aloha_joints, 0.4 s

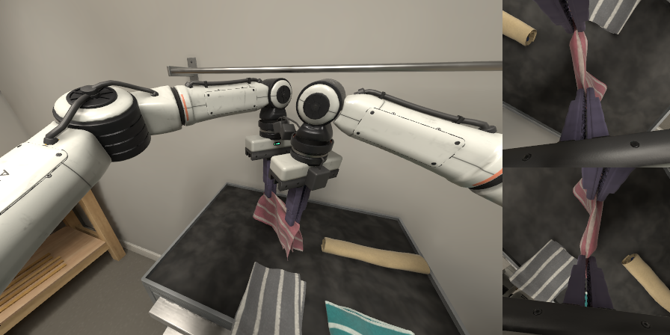R joints 100 11 -77 84 95 -102 37, 465 6 1111, 7 5 -100, 60 -80 0, 4. L joints 113 10 -105 58 117 -94 -98, 552 73 1111, -3 -3 -100, -61 80 0, 4. Torso joints 402. Base. Head 15 28. Camera 158 24 1400, 85 23 -47, 26 -97 0
[1.974, 0.181, -1.835, 1.005, 2.044, -1.635, -1.704, 0.03, 1.738, 0.190, -1.336, 1.458, 1.656, -1.782, 0.648, 0.03, 0.402, 0.000, 0.000, 0.000, 0.263, 0.488]

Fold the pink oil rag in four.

[2.016, 0.246, -1.839, 1.170, 2.069, -1.594, -1.354, 0.03, 1.749, 0.268, -1.342, 1.523, 1.700, -1.771, 0.382, 0.03, 0.402, 0.000, 0.000, 0.000, 0.262, 0.488]
